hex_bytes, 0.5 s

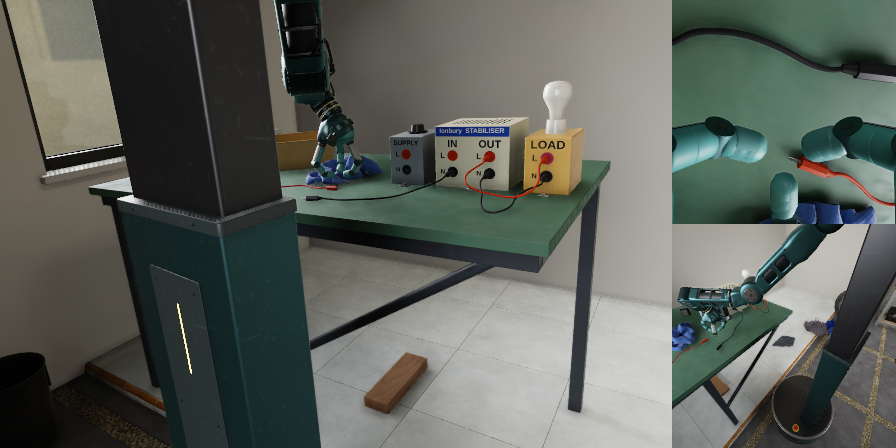R -11 253 1230, 0 99 13, -81 -8 59, 26, tips 0 -21 137, 19 11 137, -18 11 137. Base. Camera 305, -2 30 95, 100 8 0

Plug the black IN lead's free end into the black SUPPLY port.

9A6A128108D091241CD2F800800800800800800800800800800800800
